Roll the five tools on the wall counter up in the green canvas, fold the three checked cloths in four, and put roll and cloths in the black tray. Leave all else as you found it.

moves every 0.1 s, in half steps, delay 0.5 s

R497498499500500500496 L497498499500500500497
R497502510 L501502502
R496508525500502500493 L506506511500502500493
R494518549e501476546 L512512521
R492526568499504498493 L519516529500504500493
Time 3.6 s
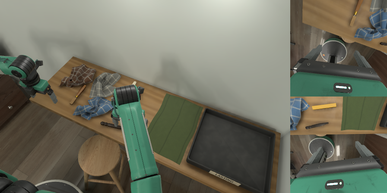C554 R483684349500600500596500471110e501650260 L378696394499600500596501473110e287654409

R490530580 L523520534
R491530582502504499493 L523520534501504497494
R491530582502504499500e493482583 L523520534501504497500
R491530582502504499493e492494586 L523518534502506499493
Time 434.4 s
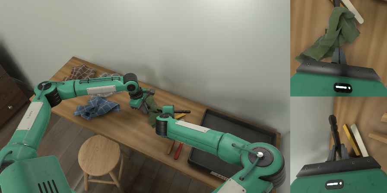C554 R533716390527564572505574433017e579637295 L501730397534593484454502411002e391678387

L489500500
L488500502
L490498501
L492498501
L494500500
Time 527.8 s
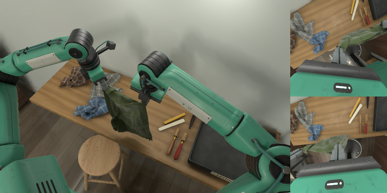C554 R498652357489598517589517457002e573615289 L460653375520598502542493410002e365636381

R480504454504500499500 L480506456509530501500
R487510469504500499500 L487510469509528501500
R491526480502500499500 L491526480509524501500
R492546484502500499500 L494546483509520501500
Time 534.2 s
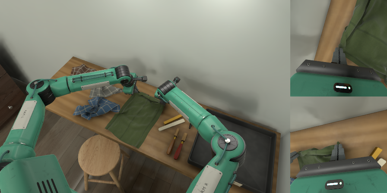C554 R526728414505593537589512457002e565653312 L487729433526593527480532408002e384675387

R504498505502500499500 L504498505
hold
hold
hold
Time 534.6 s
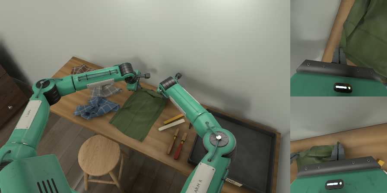C554 R530729423508592538590511457002e560656316 L491730441526592530480536409002e390675388

hold
R501500497500500500510 L499498498500500500510
R503500497500500500525 L499500498500500500525
R502498495 L499498498498498501500
R502492493500500500503 L498494494
R500470487496500501500 L492472490496498499500
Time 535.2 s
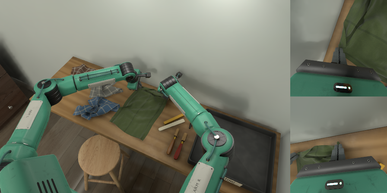C554 R531729424508592539590510457002e559657317 L492730442527591531480537409002e391675388

R495448480494500502500 L484448484493498498505
R491438474495500504500 L479438478490496497500
R489448468495500504500 L477446472490492497500
R486464465493498505500 L477466470489486500500
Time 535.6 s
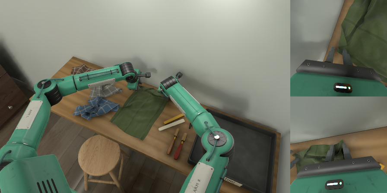C554 R531730424508592539590510457027e559657317 L492730442526592531480536409027e392675388

R482478462492498503503 L475478466487482500500
R478484455492500503500 L473484459487478498500e478490499
R473486448492500503500 L470484451487476498500
R469486443493498505500 L466486446487478500500
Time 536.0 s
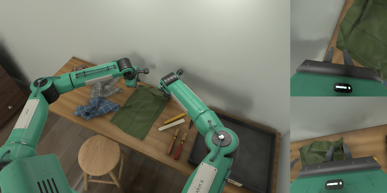C554 R531721421507593536590510457030e561652315 L489722439527593527482532407032e388672388

R467488437493498505500 L464488440487478500500
R463490430493500505500 L464490434487478500500
R458490423493500505500 L462492427487478500500
R454490418492498503500e515480482 L458492422487478500500e458498494
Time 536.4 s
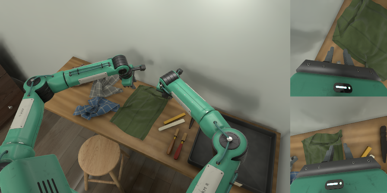C554 R526715411504595531590510457033e566646311 L483716431525595522497523403032e381669387

R451490413492498503500e513478483 L456492418487476498500e455496492
R447494408491500505500e511484483 L454494412485478499500e457498486
R445496405491500505500 L453496408485478501500
R447498408493500505500 L456496412487480500500
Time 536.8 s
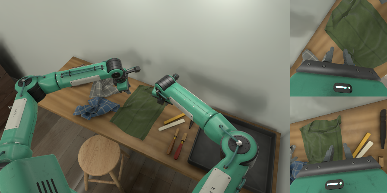C554 R519713398501596527590511457033e571643306 L475714419521596517513514402032e372669386

R452496417494500502500 L461498420489484500500
R462496435494500502500 L469498437492488501500
R473498454 L480498454494490500500
R487500475 L491500475
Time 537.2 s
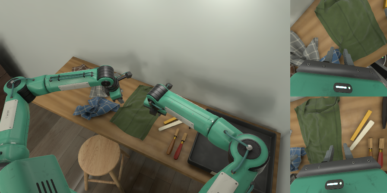C554 R510712382499598522590510457033e573639303 L467713404520597512528506404032e364668384

L499500490
hold
hold
R495506498498498501500 L499504498499494503500
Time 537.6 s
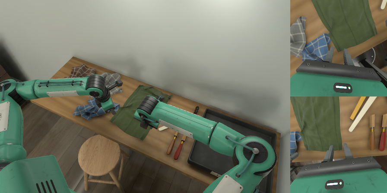C554 R500712365498598518589510456033e574637300 L459712388519598508540500408032e356669381

R490514495496498499500 L501512497497486503500
R487522494494500500500e483508519 L501522496496476506500
R485526495493500498500 L501528496494470506500
R485528493493500498500 L501528496494468506500
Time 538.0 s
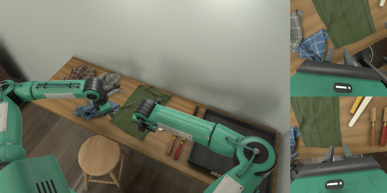C554 R498712362497598517589510456033e574637300 L458713385519598507542498409032e355669380

R485530493493500498500 L501528496494466508500
R487526494491500499500 L501526496494466508500e517504507
R489526493491500499500 L500526494494466508500
R491524493493500498500 L500524494494466506500
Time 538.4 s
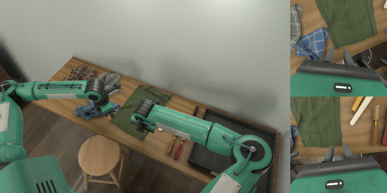C554 R497715362497599514590509457033e573638302 L458715384516599506550497414032e356670381

R492524494493500498500 L501522496494466506500
R494522496491500499500 L499522496494466508500
R498522494491498499500 L499520496494470508500
R501520496 L501520496496480506500
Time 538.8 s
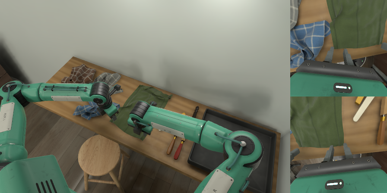C554 R493722361499600507590504456033e568641307 L458722384508600505572497431032e361672382

R501518496 L499518498
R501516496 L499514498500498500500
R499512498 L499510498
R499508498 L501508497
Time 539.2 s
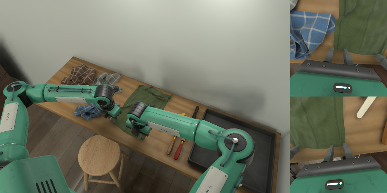C554 R492726360500600502590501456033e566644310 L457727383503600502586499448032e363674383

R501504497500502500497 L501506497
R501502497500500500490
R501502497500500500500
R501502497500500500509
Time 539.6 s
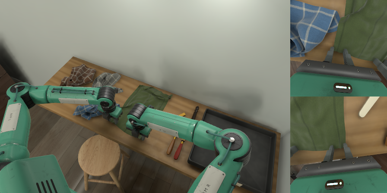C554 R492731360500600500590500457033e566646311 L457731383500600500590500457032e364676383

hold
hold
hold
hold
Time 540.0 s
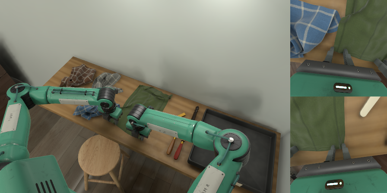C554 R491731360500600500590500457023e566647311 L457732383500600500590500457032e364677383

R501502497500500500495 L501502497500500500495
hold
L501502497500500500497
R501502497500500500497
hold
